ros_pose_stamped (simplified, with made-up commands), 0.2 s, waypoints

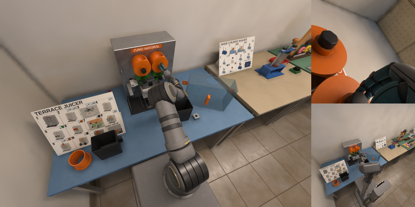R 621 -141 336, 100 -1 0, 0 44 90, 25, tips 13 20 104, 18 57 105, 3 57 105. Base. Camera 12 131 786, 60 -23 -77, -36 -93 0
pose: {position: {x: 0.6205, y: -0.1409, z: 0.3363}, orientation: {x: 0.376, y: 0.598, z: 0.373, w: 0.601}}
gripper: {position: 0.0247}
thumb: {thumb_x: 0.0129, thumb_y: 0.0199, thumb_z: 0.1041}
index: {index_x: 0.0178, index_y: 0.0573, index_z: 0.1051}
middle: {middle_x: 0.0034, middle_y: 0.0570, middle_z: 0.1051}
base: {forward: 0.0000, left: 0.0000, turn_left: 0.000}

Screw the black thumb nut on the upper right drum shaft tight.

pose: {position: {x: 0.6207, y: -0.1406, z: 0.3370}, orientation: {x: 0.414, y: 0.572, z: 0.411, w: 0.577}}
gripper: {position: 0.0090}
thumb: {thumb_x: 0.0139, thumb_y: 0.0389, thumb_z: 0.0991}
index: {index_x: 0.0168, index_y: 0.0433, index_z: 0.1011}
middle: {middle_x: 0.0034, middle_y: 0.0490, middle_z: 0.1031}
